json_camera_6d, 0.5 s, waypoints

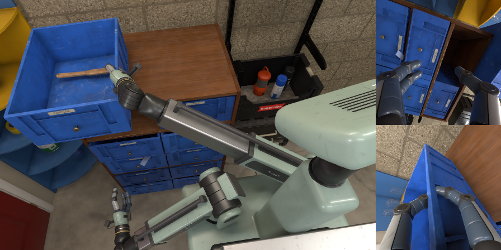R -264 -202 883, -40 -49 77, 63 46 62, 12, tips 0 -13 144, 12 1 144, -12 30 146. L -307 309 1074, -21 -79 57, -29 -51 -81, 65, tips 0 41 145, 12 -41 146, -12 -40 146. Camera 2017, -4 -55 -84
{"right": {"position": [-0.264, -0.202, 0.883], "rotation": [0.662, -0.739, -0.125, 0.631, 0.460, 0.625], "gripper": 0.012, "thumb": [0.000, -0.013, 0.144], "index": [0.012, 0.001, 0.144], "middle": [-0.012, 0.030, 0.146]}, "left": {"position": [-0.307, 0.309, 1.074], "rotation": [-0.933, 0.340, 0.120, -0.290, -0.511, -0.809], "gripper": 0.065, "thumb": [0.000, 0.041, 0.145], "index": [0.012, -0.041, 0.146], "middle": [-0.012, -0.040, 0.146]}}

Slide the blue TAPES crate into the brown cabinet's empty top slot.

{"right": {"position": [-0.257, -0.211, 0.866], "rotation": [0.717, -0.687, -0.113, 0.543, 0.450, 0.709], "gripper": 0.000, "thumb": [0.000, 0.010, 0.132], "index": [0.012, -0.013, 0.136], "middle": [-0.012, 0.006, 0.139]}, "left": {"position": [-0.306, 0.309, 1.074], "rotation": [-0.933, 0.340, 0.119, -0.290, -0.511, -0.809], "gripper": 0.066, "thumb": [0.000, 0.042, 0.145], "index": [0.012, -0.041, 0.146], "middle": [-0.012, -0.041, 0.146]}}
